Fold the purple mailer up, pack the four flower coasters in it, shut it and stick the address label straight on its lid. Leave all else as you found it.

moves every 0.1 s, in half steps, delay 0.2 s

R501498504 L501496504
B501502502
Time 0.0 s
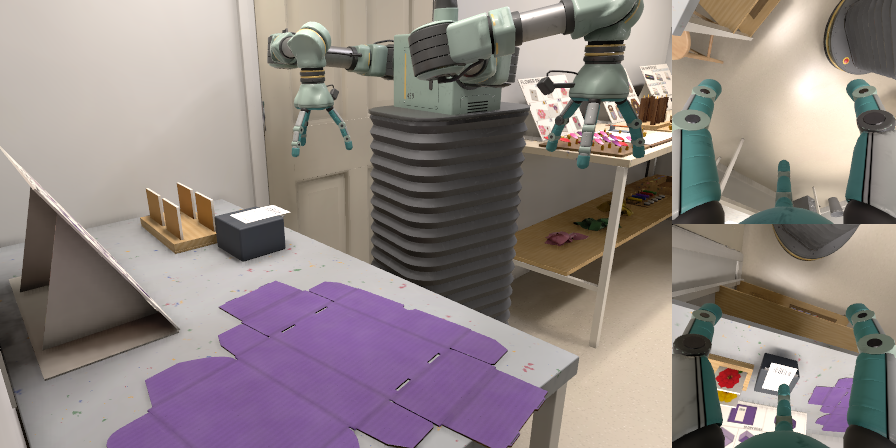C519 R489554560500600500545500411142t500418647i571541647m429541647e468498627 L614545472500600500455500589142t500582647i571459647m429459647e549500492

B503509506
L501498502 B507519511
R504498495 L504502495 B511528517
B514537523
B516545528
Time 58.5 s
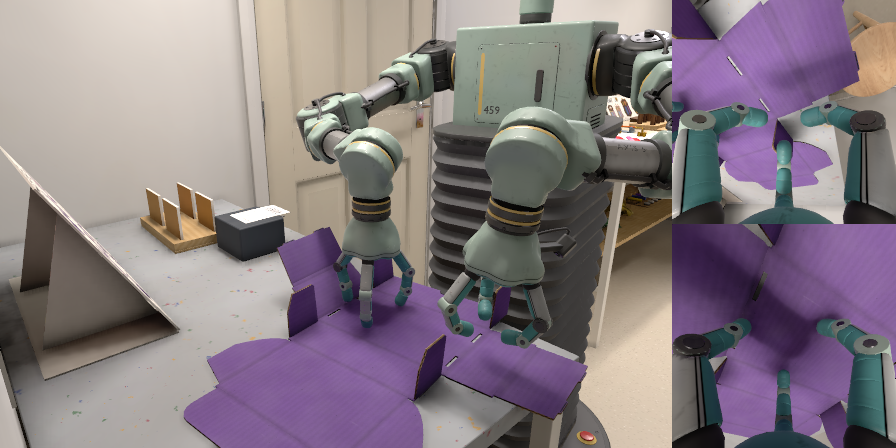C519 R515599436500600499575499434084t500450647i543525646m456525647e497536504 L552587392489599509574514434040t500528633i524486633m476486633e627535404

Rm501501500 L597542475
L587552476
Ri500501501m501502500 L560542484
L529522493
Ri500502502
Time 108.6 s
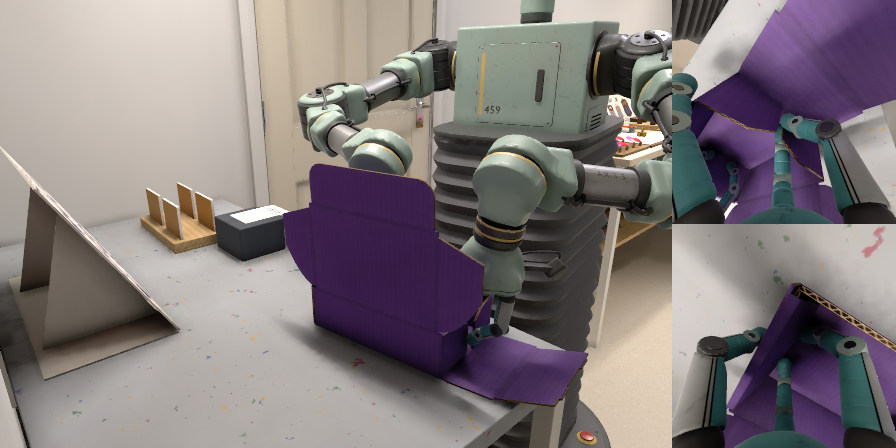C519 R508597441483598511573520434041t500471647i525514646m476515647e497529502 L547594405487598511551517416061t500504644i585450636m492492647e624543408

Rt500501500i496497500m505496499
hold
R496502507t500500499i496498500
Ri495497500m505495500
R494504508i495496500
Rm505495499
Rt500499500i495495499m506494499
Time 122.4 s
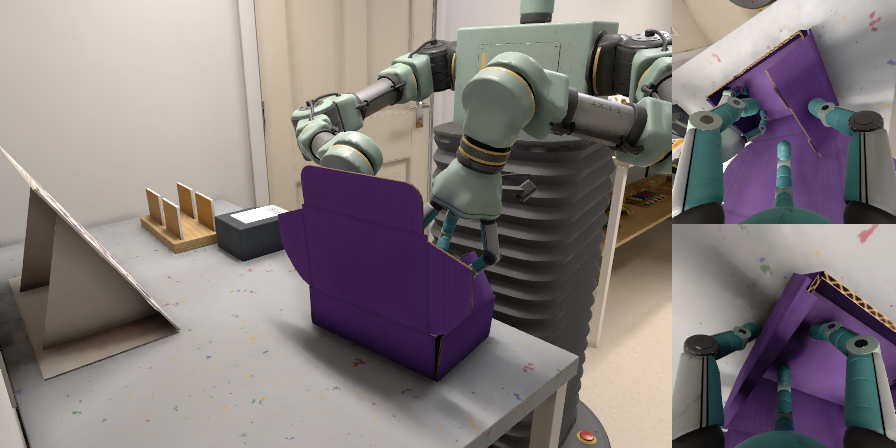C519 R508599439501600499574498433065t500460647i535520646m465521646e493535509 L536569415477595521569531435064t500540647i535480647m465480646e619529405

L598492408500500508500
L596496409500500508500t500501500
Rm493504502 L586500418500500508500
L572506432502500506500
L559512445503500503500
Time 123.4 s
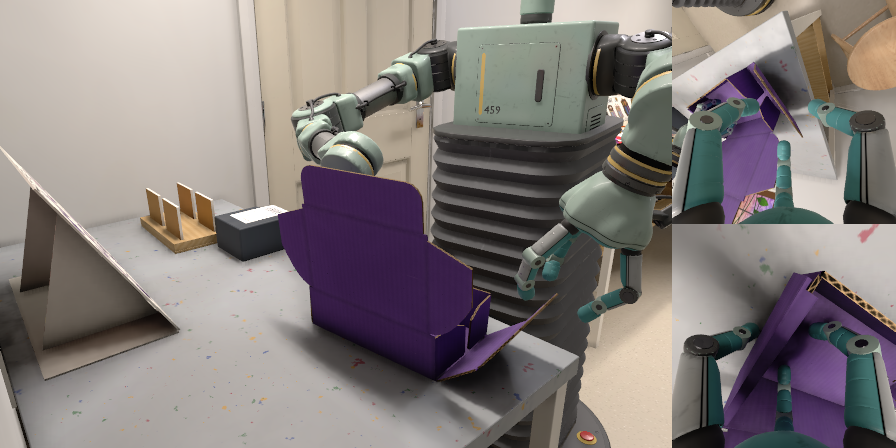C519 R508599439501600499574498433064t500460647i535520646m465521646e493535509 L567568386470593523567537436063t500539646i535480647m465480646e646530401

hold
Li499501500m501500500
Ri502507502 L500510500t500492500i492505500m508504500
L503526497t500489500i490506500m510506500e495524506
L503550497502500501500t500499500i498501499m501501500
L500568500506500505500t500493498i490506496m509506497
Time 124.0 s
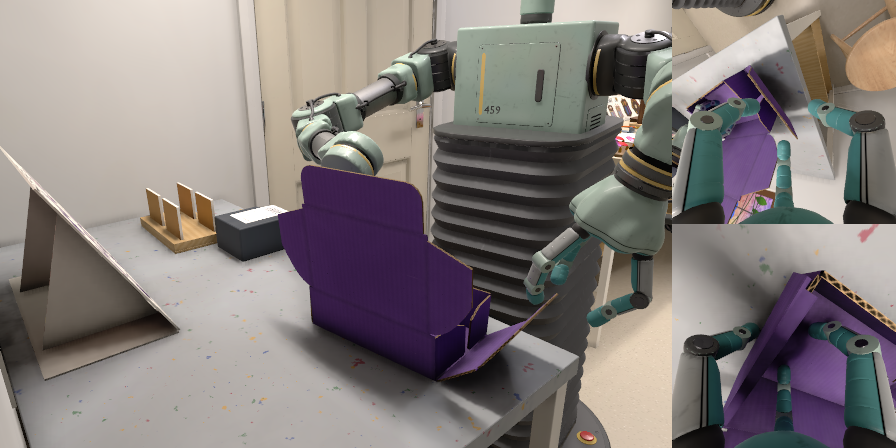C519 R508599439501600499574498433064t500460647i535520646m465520646e493535509 L568569385470593523567537436055t500536646i531482647m469482646e647531402

L482556516507500508500t500497500i497502500m503502500
L458524540509500510500t500493499i491505498m509505498
L434488559510500512500t500487496i484509494m516509493
L425474569512500511500t500499500i498501500m502501500
Rm495503503 L427480568515500516500t500494499i493504498m507504498
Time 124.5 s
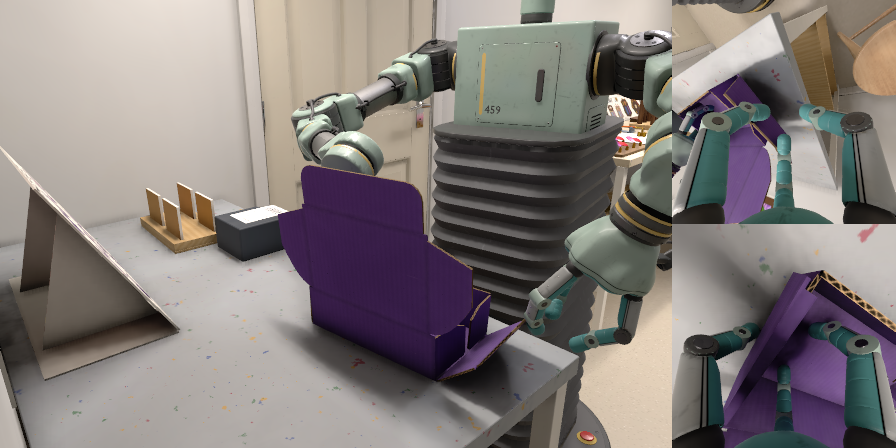C519 R509599439501600499574498433064t500460647i535519646m465520647e493535509 L564579388466590527565544438035t500527645i521488645m478488645e645539404

Ri502508503 L433500562522502525500t500507503i510494504m489493505
Ri502508502 L445518552525502526500i508495503m489493504
Rm494503502 L454528543521502523500m488492504
L464530534507500508500m492495503
L471530528491500490500m494496502
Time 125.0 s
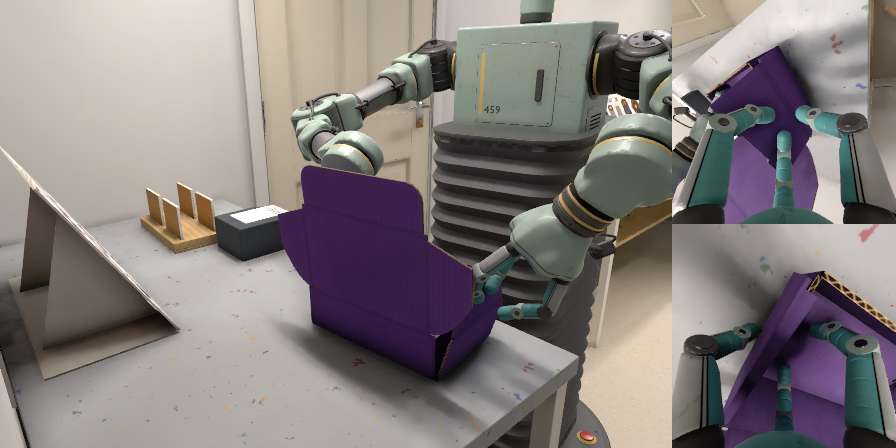C519 R508599439501600498574498433064t500460647i535520647m465520647e493535509 L550578402453579539557561444036t500527646i522488646m477487646e639546407

Rm494503501 L475526522479498477500
L480522516472498469500m497499501
L485520513469498466500i502499501m501501499
L486516510466498464500i502499502m504503499
L492516507469498467500m505503499
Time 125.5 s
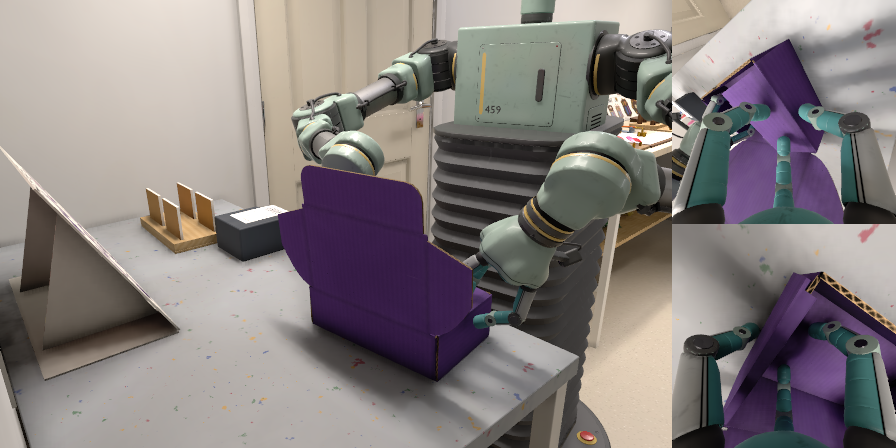C519 R509599439501600498574498433064t500460647i535520647m465520647e493535509 L545583406459585534561553441043t500528646i523487645m471483648e634545407

Rm495502501 L493514506473498473500
Ri502508502 L497514503479498477500i502501501m502501499
L499514502479498479500
L500512500485500484500i502502501
hold
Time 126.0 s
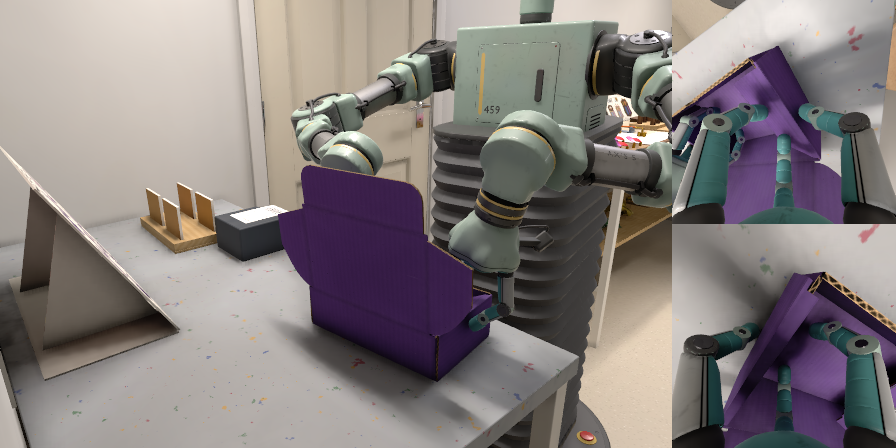C519 R508599439501600499574498433065t500460647i535520646m465521647e493535509 L543586408479597515570526434040t500528646i524484647m475486647e624539406

L503504497494500495500i503503501
Rm495501502 L503504497
Li503504500
Rm496501502
L503506497497500497500i502504500
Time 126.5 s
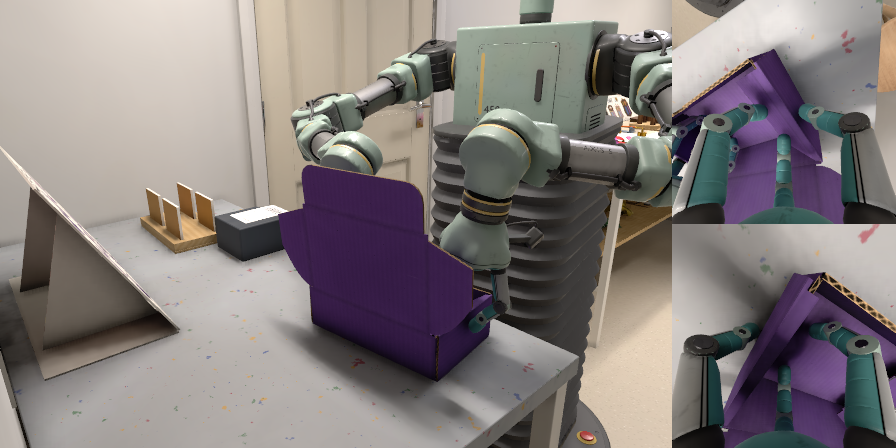C519 R508599439501600499574498433065t500460647i535520646m465521646e493535509 L543587408485599508572516432040t500528646i524484647m476486646e621537407

Rm496500502 L502518499490500488500i502505500
L499532502480498477500
L497544503472498471500
Rm496500501 L495544504469498467500i502504500
L496536501470500469500
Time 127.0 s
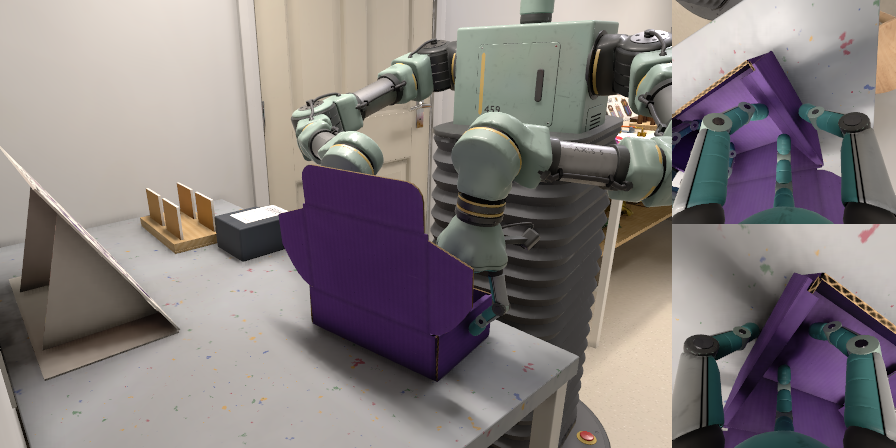C519 R508599439501600499574498433064t500460647i535520646m465520647e493535509 L543591408493600502573506432040t500528646i525486647m476486646e615537408

L496526501473500473500
L499514498482500482500i500503500
hold
Li499503500m501501500
Lt500495499i494504498m505503499
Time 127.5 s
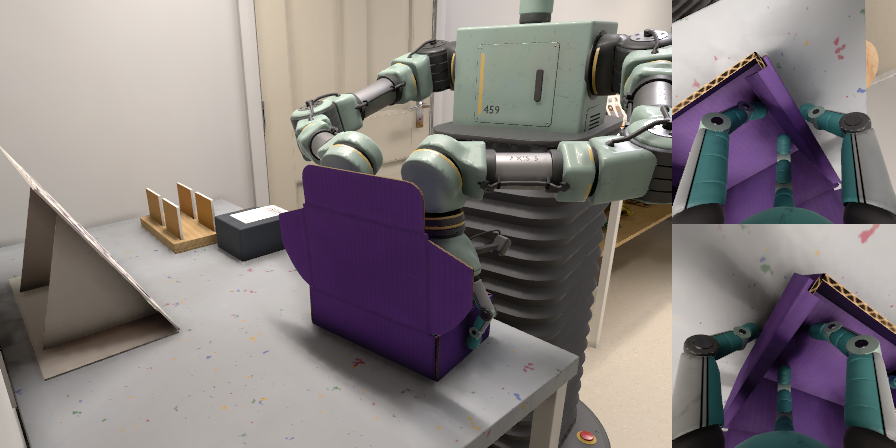C519 R508599439501600499574498433065t500460647i534520646m465521647e493535509 L542596409512598484572480434042t500529647i526485647m476486646e604535412

Ri503507502m497499501 Lt500494498i492505497m507505498
Lt500492498i490507496m509506497
L505504496t500486495i483512492m516512492
Lt500479490i476516486m524516485
L505504496t500479490i478516487m522516486
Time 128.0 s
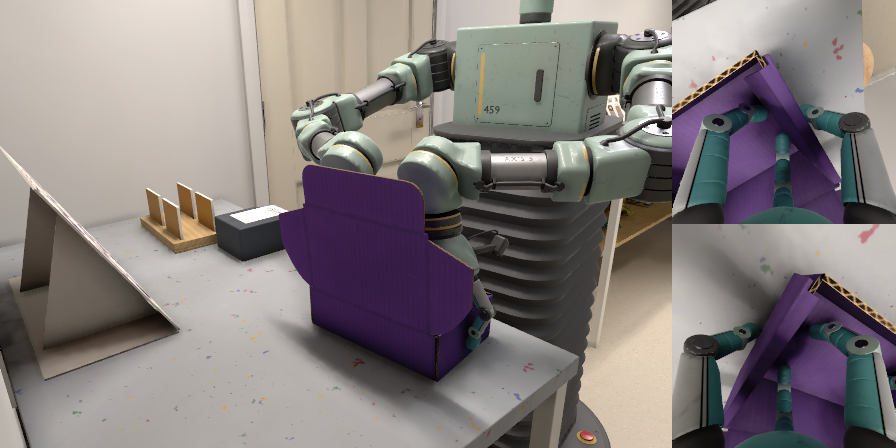C519 R508599439501600499574498433065t500460647i535520646m465521646e493535509 L542597408513598483572480434036t500527646i521485645m480486646e604535412

Rm497499502 L505504496t500477490i483515489m517515489
L503504497i491511494m510511494
Rm497499502 L502502499500500500500i490510494m510510494
L499502502t500482492i489508493m511508493
L499504504t500482492
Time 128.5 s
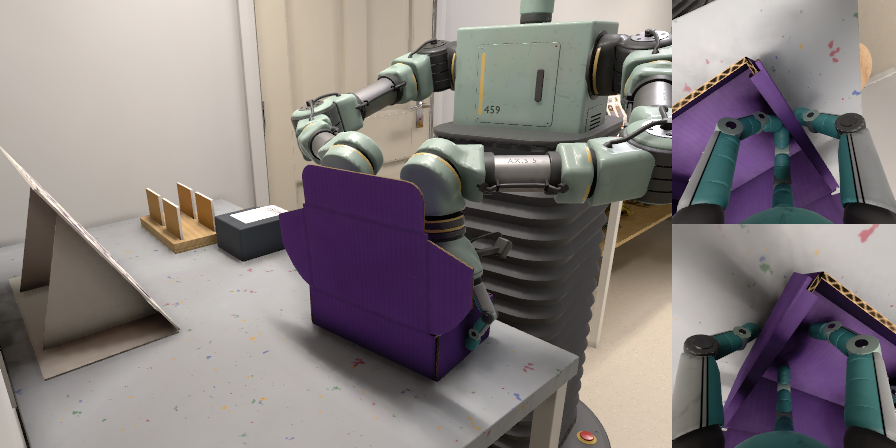C519 R509599439501600499574498433064t500460647i535519646m465520647e493535509 L543597407513598483572479434006t500519644i506496639m495496639e605536412

Rm497500501 Li488507493m512507492
L499506502
Lt500482491
Ri502509502 Li488507492
hold
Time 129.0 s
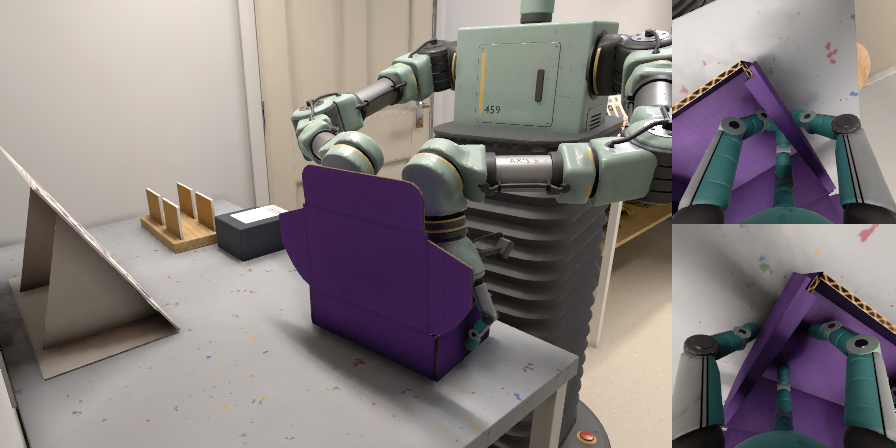C519 R509599439501600499574498433064t500460647i535519646m465520647e493535509 L543597407513598482572479434005t500517644i506496640m495496639e605536412

L497506505
hold
Lt500483492
Ri503509502m498500501 Lt500492496i497502498m503502498
L497508505t500509501i515492505m485492505
L495508506t500519502i526486507m474486507
L493506506t500522502i527485506m473485506
L495500506t500516502
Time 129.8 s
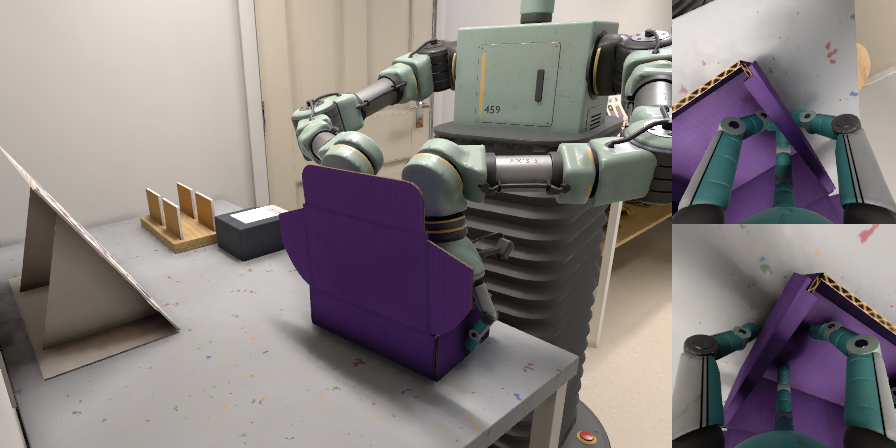C519 R508599439501600499574498433064t500460647i535520646m465520646e493535509 L543598407513598483572479434015t500521644i511493642m489493642e605536412

L498496507t500507501i514491502m491495501e499508504
Rm498499502 L503468503506500507500i513491502
L506434500512500511500i512491502
Ri502508503 L510406493518500518500i505496501
L512404492522502518500t500499500i498501500
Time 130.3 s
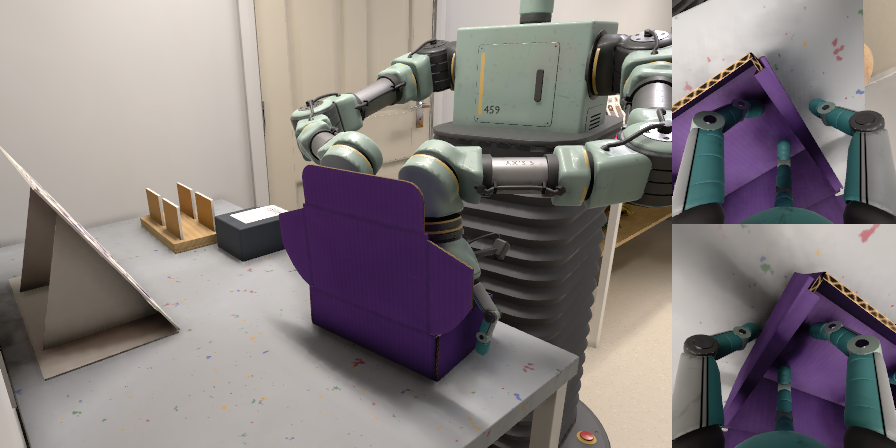C519 R508599439501600499574498433064t500460647i535520646m465521646e493535509 L542596408511598485572481433064t500541647i536480647m466480647e607535411

L516426485522502516500
Rm498499501 L521452479517500509500
L524480476512500505500i498502500
Ri502509502 L524498476
L516514485i499501500
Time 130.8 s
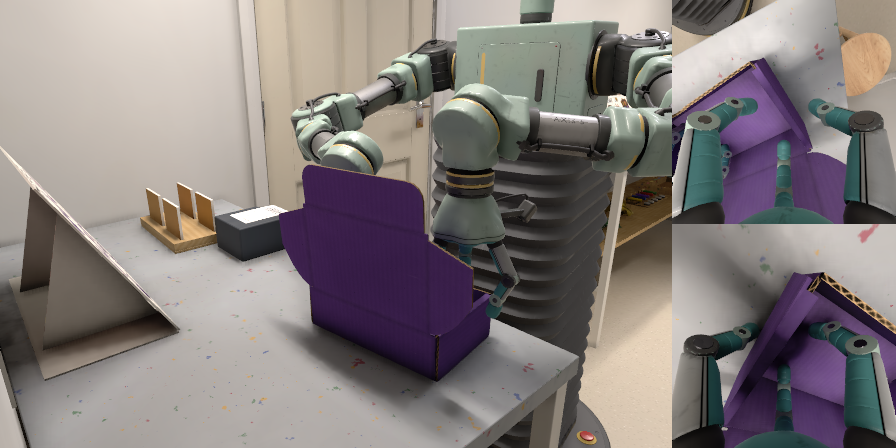C519 R508599439501600499574498433064t500460647i535520647m465520647e493535509 L545580406500600497573498432065t500540647i536479647m466480647e615528406

L510526493
L502530499
L500528500
Rm498499500
Ri503509501m499498500
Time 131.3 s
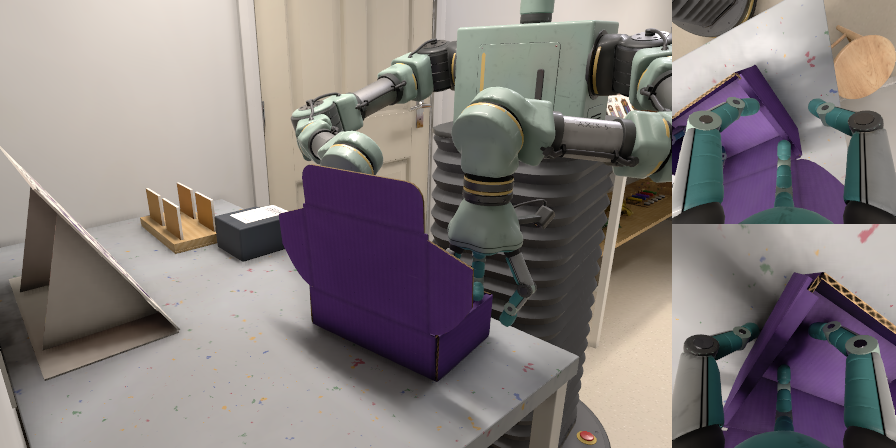C519 R508599439501600499574498433064t500460647i534520647m465520647e493535509 L548582403499600500573501432063t500540647i535481646m466481646e618530405

Lm499498501
Li499498502
L504524499
Ri504508502m500498501 Li498498502m498497502
hold
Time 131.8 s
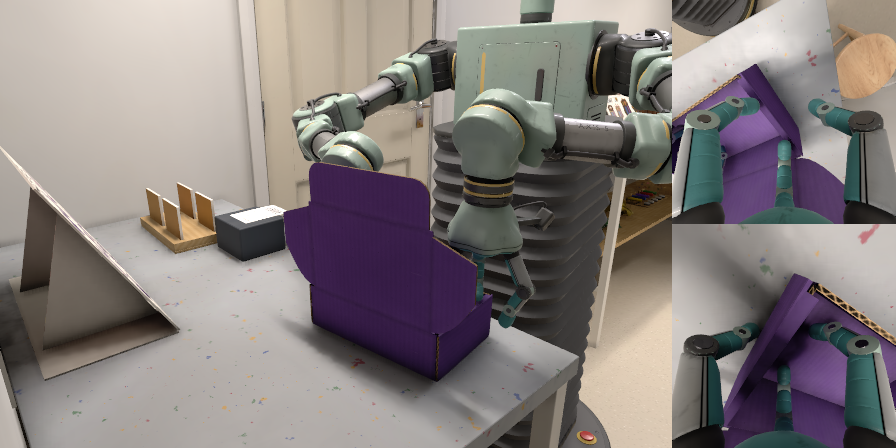C519 R509599439501600499574498433065t500460647i534520646m464521646e493535508 L548582403498600501573502432063t500540647i536481645m466481646e618530405

R499514504t500504500i499502502m503497501 L505520496
R496478507t500505500i497498501m504497500 L512500490m498497502
R491432511t500505500i496498501 L522474483i498498503
R488388514t500499500i496496500m505497500 L545444470500500506500
R488364516498500501500t500501500i499498499m501500500 L569414465505500517500i498501500e587472476
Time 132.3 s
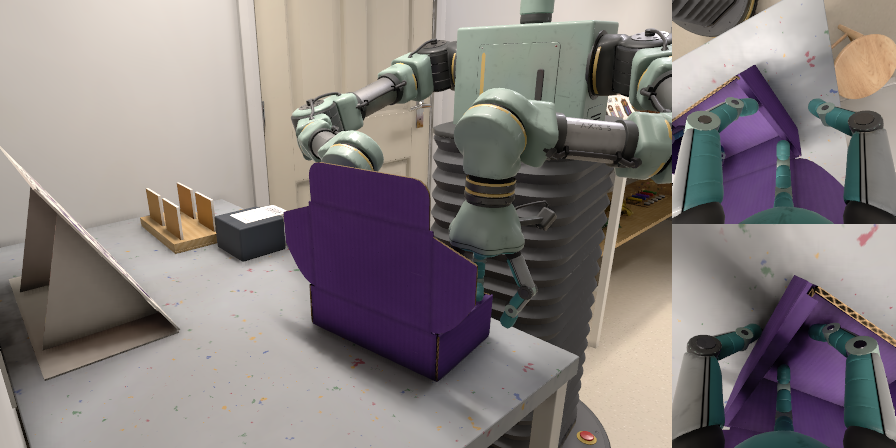C519 R508596440501600500574499432058t500464647i532520647m467518647e492533509 L549582402499600501573501432065t500540647i535478647m466478647e620529405

R481376529492500494500t500510497i489493496m511494497 L586400459508500527500i500502498m500502499
R471396534484500488500t500504500i498499500m503499500 L585404462511500528500m501502499
R458414540481500485500t500505499i493496499m507496499 L556434473
R455424537478500484500t500497501i504502501m497502501 L525468486503500510500i501500500
R464448527486498488500 L502492499
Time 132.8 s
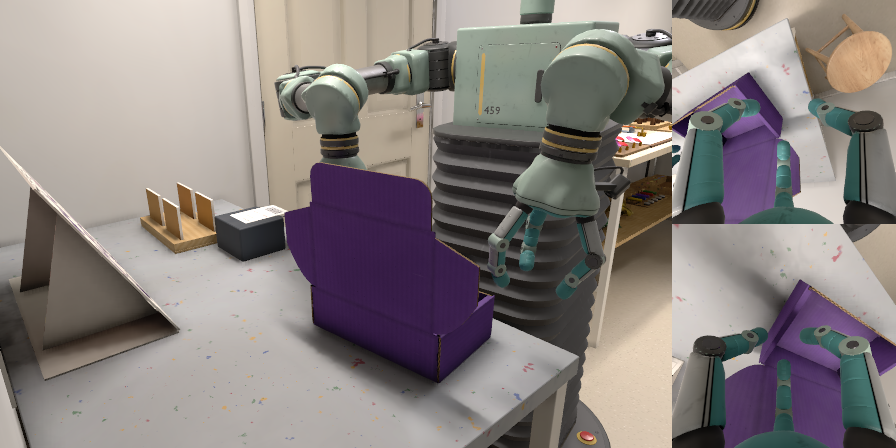C519 R503571445505600492573491433044t500469646i526515646m474515646e483519518 L564563393483598506572517432064t500540647i534480646m465480647e641523400

Rt500497501i504502501 L498498501500500500500
hold
L502498501
hold
hold
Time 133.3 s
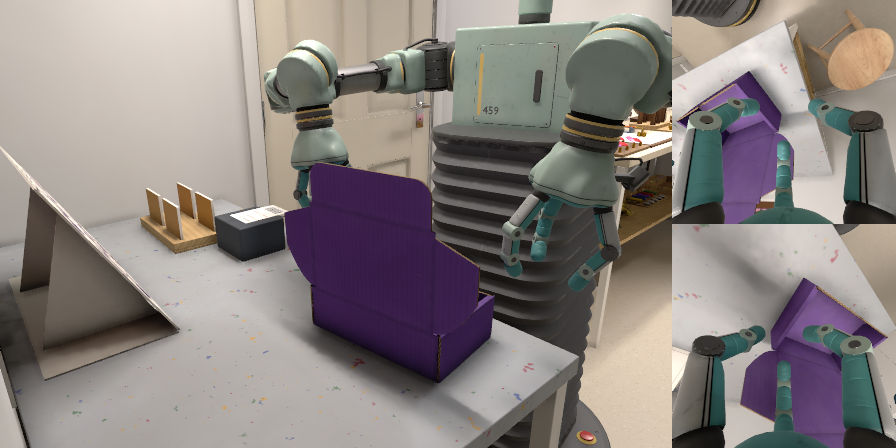C519 R498565448511598486573483434050t500467647i529517647m471516646e479517525 L564563393482598507571517432064t500540647i535480647m465480647e642523400

hold
L499496504
L500496506
hold
hold
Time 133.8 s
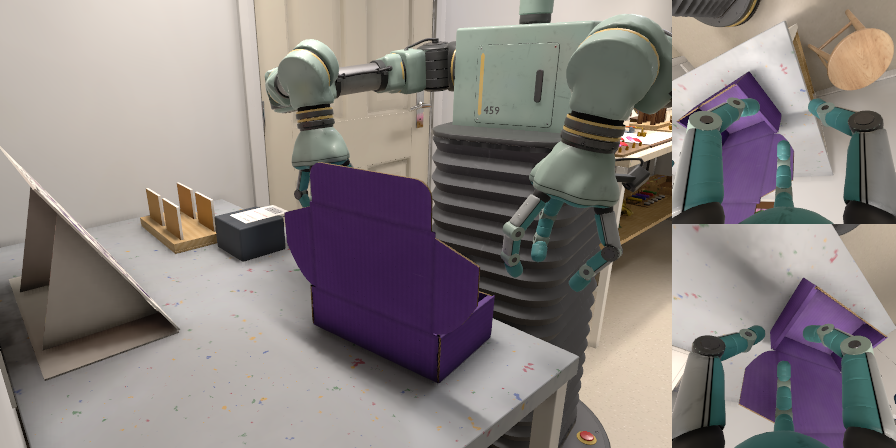C519 R498565448511598486573483434050t500467647i529517647m471517646e479517525 L564563393482598507571517432064t500540647i535480647m465480647e642523400

hold
R499474530 L516498520
R497452559 L532498538
R493438594 L547498553
R494448606 L548496555
R495468581 L533496540
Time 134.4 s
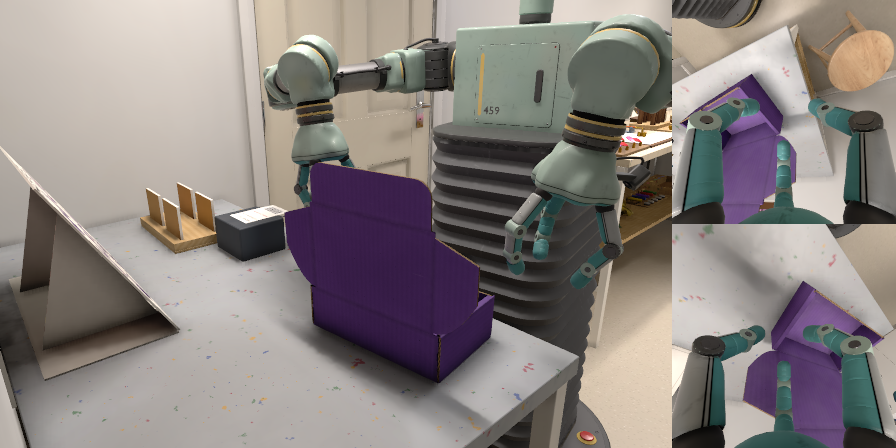C519 R498560453510598486573483434050t500467647i529517647m471517646e476513532 L567563396482598506571517432064t500540647i535480647m465480647e647522400

R498484542
hold
hold
R502500499500500500500
L503496503
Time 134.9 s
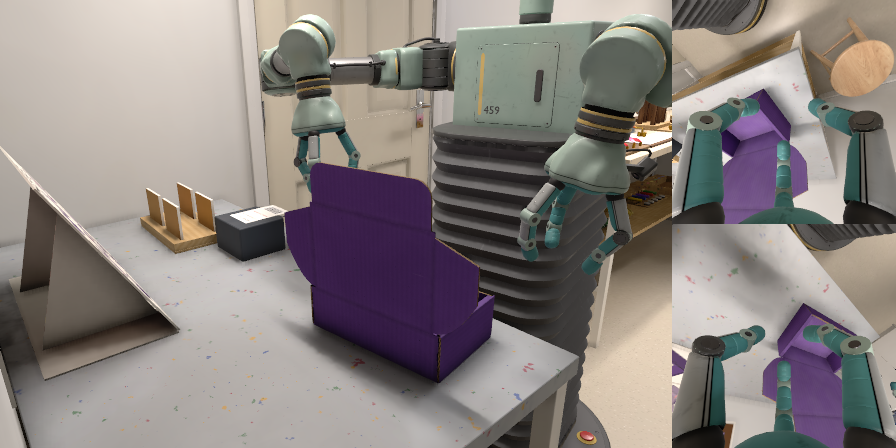C519 R497555466511598486573483434050t500467647i529517647m471517646e474510541 L573563403482598506571517432064t500540647i535480647m465480647e651522400

hold
B501499501
B506492504
B515481511
B524470517
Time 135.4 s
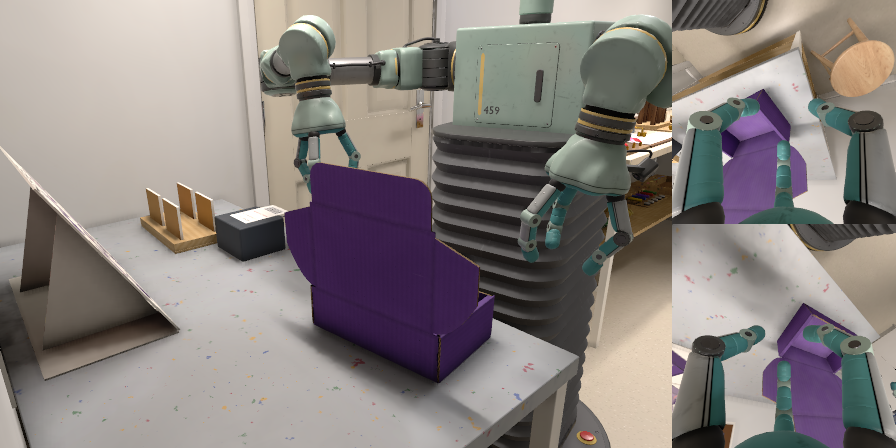C519 R497555466510598486573483434050t500467647i529517647m471517646e473510541 L573562403482598507571517432064t500540647i535480647m465480647e651522400

B528467519
B524471515
B514483509
hold
hold
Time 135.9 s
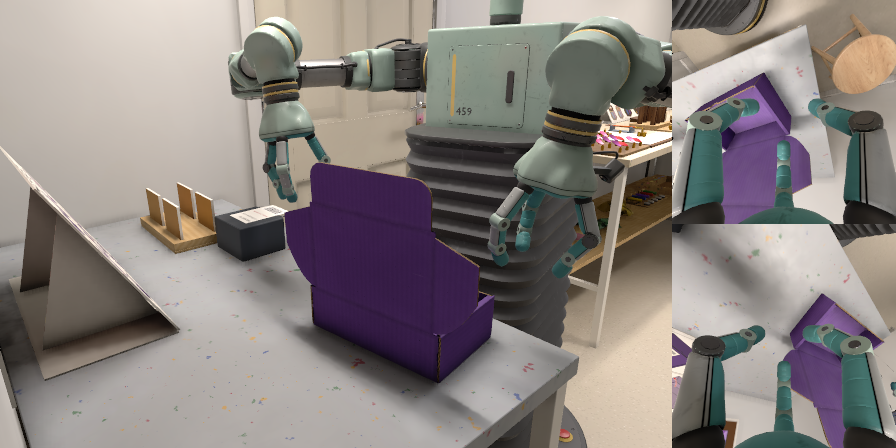C519 R480557460512598487576482438050t500467647i529517647m471517646e455510534 L559563401483598506575517436064t500540647i535480647m465480647e640522403

R519488502
hold
hold
hold
hold
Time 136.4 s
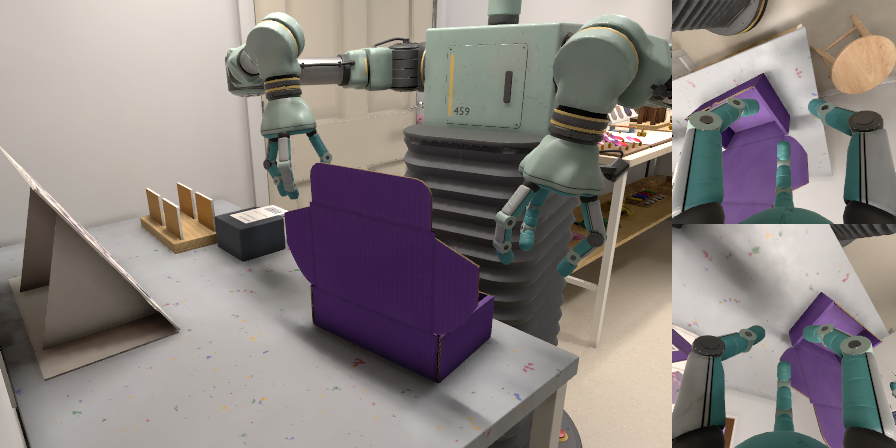C519 R484555460511598486577483438050t500467647i529517647m471517646e455510534 L563562401481598506575518436064t500540647i535480647m465480647e641522403

hold
hold
hold
hold
hold
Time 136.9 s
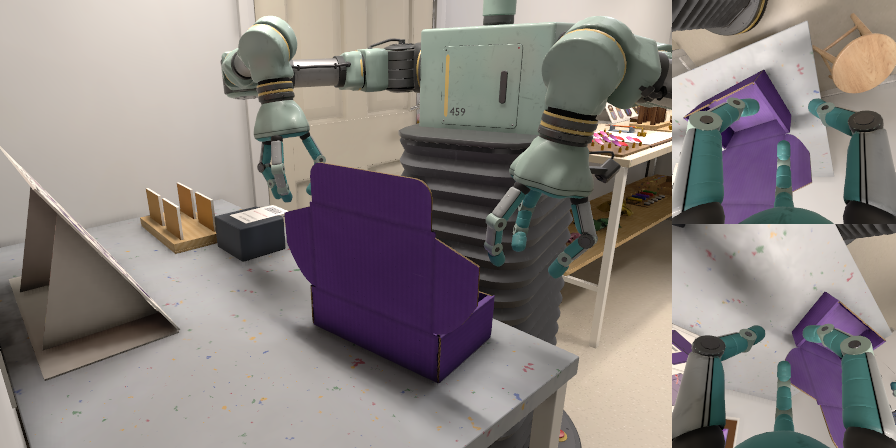C519 R483555460511598486577483438050t500467647i529517647m471517646e455510534 L562562401482598505575517436064t500540647i535480647m465480647e641522403

E489501
E464505
E430510
E396514
E370517
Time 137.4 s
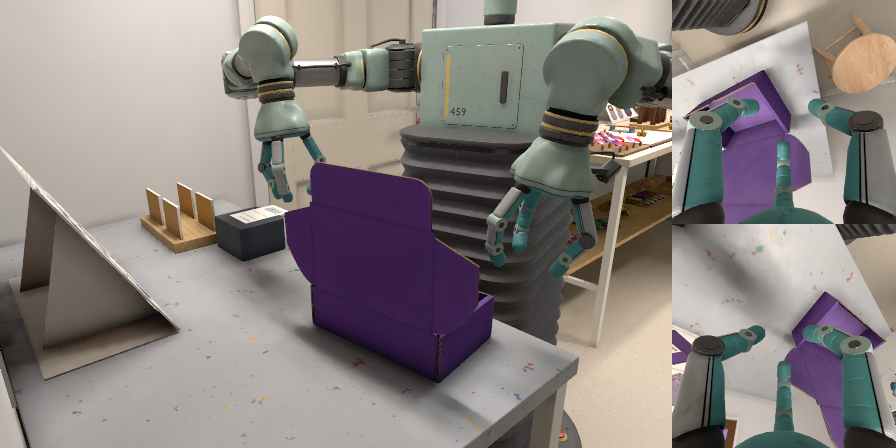C519 R483555460511598487577483438050t500467647i529517647m471517646e455510534 L562563401482598506575517436064t500540647i535480647m465480647e640522403

E359519
E363519
E383516
E416511
hold
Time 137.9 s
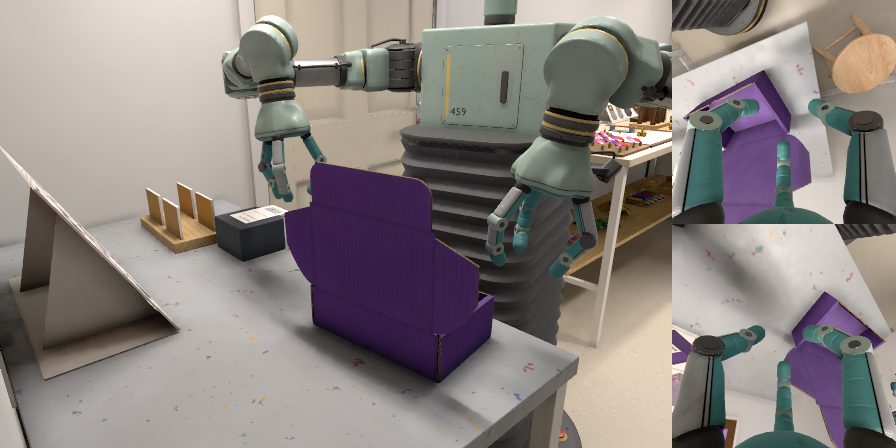C519 R483555460511598486577483438050t500467647i529517647m471517646e455510534 L562563401482598506575517436064t500540647i535480647m465480647e641522403

hold
hold
hold
hold
hold
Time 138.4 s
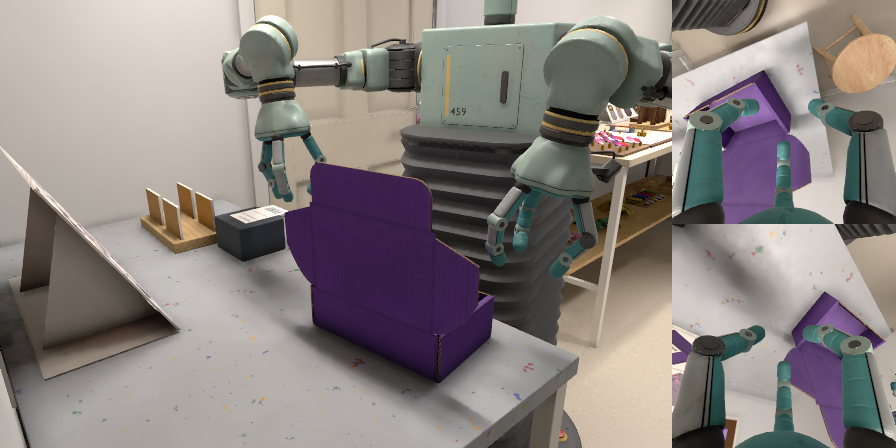C519 R483555460511598486577483438050t500467647i529517647m471517646e455510534 L562563401482598506575517436064t500540647i535480647m465480647e641522403

hold
R491474516499484502500
R481456531500470504500
R464456552501458507500
R452478569501456507500
R442502584501456507500
R435516592502456505500
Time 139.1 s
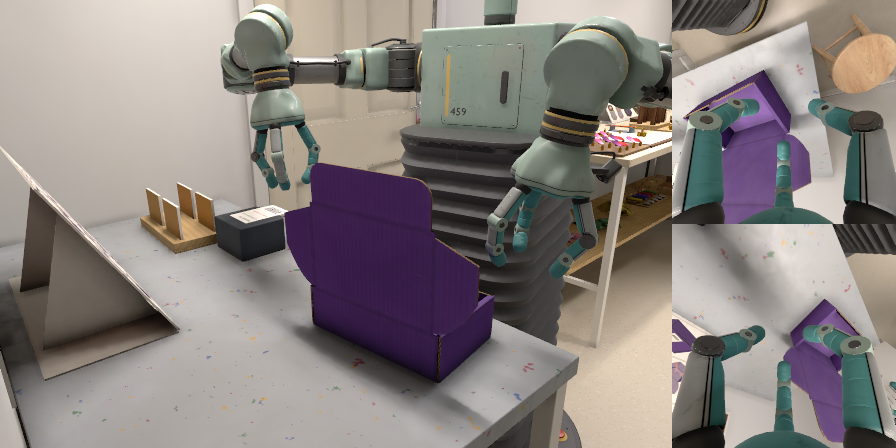C519 R479550465511599489587485453050t500467647i529517647m471517646e453507540 L562563401482598506575517436064t500540647i535480647m465480647e641522403

R430522599502456505500
R428524602502456505500
R427522604501458507500
R427522606501458507500
R427518606501458507500
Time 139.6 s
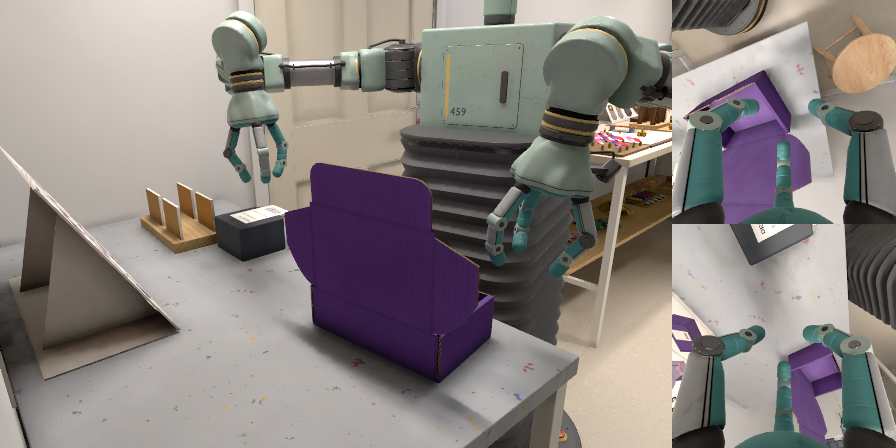C519 R464554486510599493598489484050t500467647i529517647m471517646e451512560 L562562401482598506575517436064t500540647i535480647m465480647e640522403

R427516606501458507500
R427512606501458507500
R427510606501458507500
R427508606504458506500
R427508604503456508500
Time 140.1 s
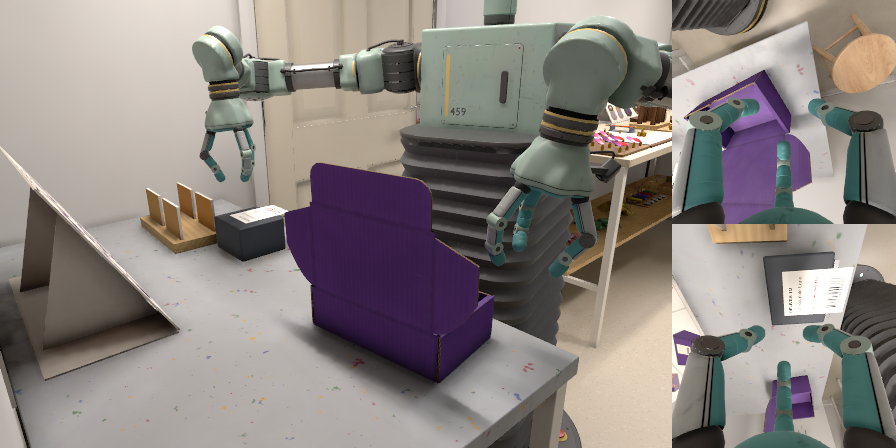C519 R447558509506600496599494515050t500467647i529517647m471517646e454515581 L562562401482598506575517436064t500540647i535480647m465480647e640522403

R429510601501456507500
R433518596501456507500
R445538581501456507500
R457556564501458507500
R476548538502470505500
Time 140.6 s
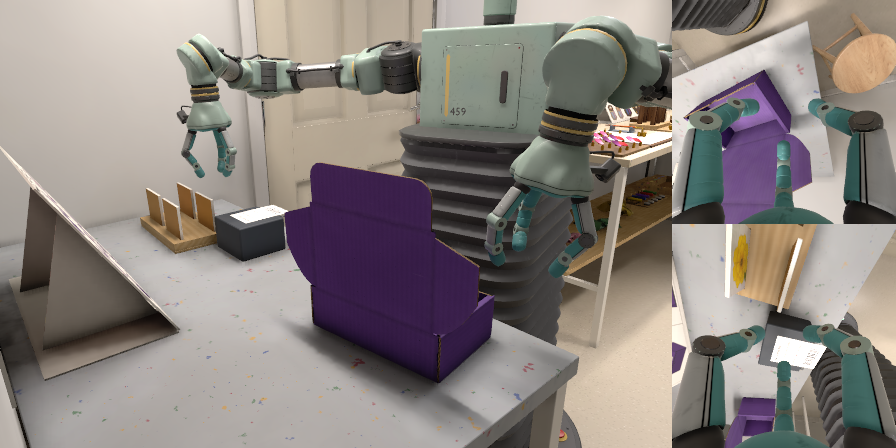C519 R432561529503600498590498543050t500467647i529517647m471517646e458515594 L562562401482598506575517436064t500540647i535480647m465480647e640522403

R489524517
R500504504
hold
hold
hold
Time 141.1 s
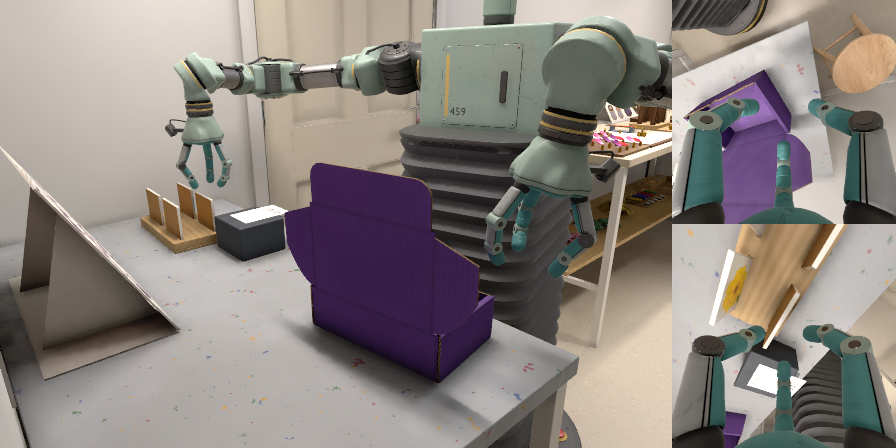C519 R426569537500600500580500560050t500467647i529517647m471517646e460516599 L561562401482598506575517436064t500540647i535480647m465480647e640522403

hold
R504496500
R505496498
hold
hold
hold
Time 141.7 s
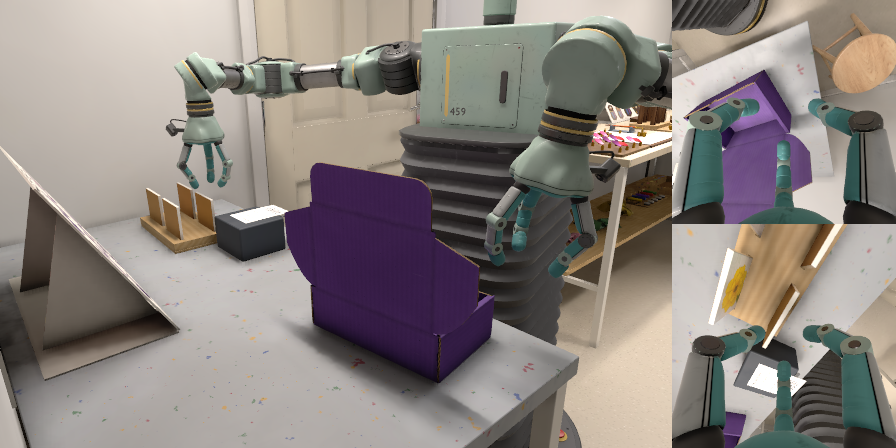C519 R427569537500600500580500560050t500467647i529517647m471517646e460516599 L562562401482598505575517436064t500540647i535480647m465480647e640522403

R492518503t500505500i496498500m503498500
R483536506
R483550506t500505500i496498500m504498500
R490546504t500505500i496497500m504498500
R499536502t500505500i496497500
R504526502t500505500i496497500m503498500
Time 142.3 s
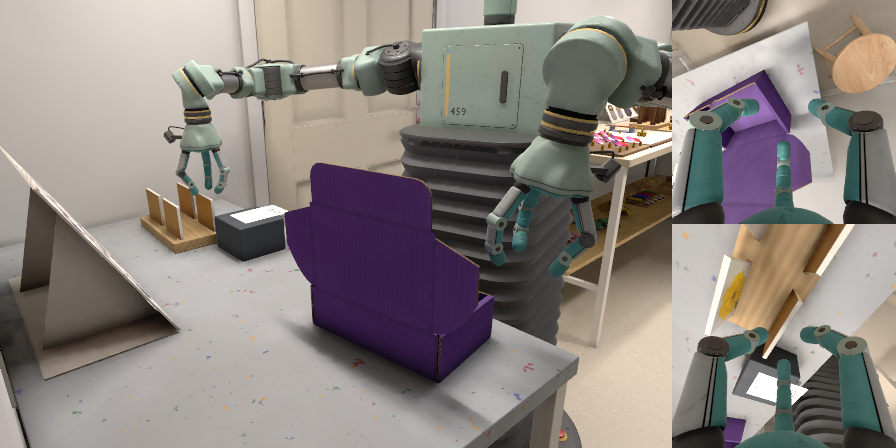C519 R424575538501600500580499560041t500472647i525515647m475515646e460518599 L562562401482598505575517436064t500540647i535480647m465480647e640522403

R504516500t500505500i495498500m503498501
R504510502t500505500i495498500m503498501
R502504501t500505500i495498500m504498500
Rt500505500i496497500m505497500
Rt500505500i496497500m505497500
